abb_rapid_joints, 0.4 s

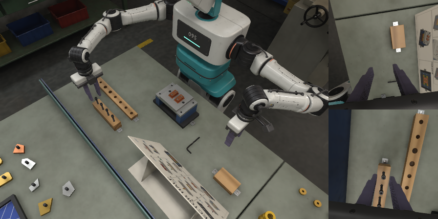R joints 91 24 -83 59 86 -96 -56, 601 -199 114, 1 0 -100, -100 0 -1, 34. L joints 90 88 -67 118 101 -110 -58, 330 418 191, 0 0 -100, 100 0 0, 53. Torso joints 360. Base. Camera 820 542 983, -39 -42 -82, -74 67 1
T_ROB_R: MoveAbsJ [90.5,24.3,-82.9,58.6,86.4,-96.1,-55.7], vmax, fine, tool0;
T_ROB_R: g_MoveTo 34.0;
T_ROB_L: MoveAbsJ [90.1,87.6,-67.2,117.7,101.0,-110.1,-57.8], vmax, fine, tool0;
T_ROB_L: g_MoveTo 52.9;
Set_torso [360.3];
Set_base [0.0,0.0,0.0];

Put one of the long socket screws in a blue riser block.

T_ROB_R: MoveAbsJ [88.9,25.0,-82.9,59.1,85.9,-94.5,-56.5], vmax, fine, tool0;
T_ROB_R: g_MoveTo 0.0;
